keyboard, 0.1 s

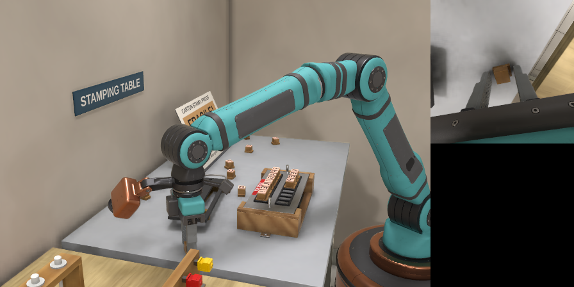R -62 505 901, 0 100 0, 28 0 -96, 37. Camera 527, 0 29 96, 100 1 0

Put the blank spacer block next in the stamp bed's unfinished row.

> w1 x23
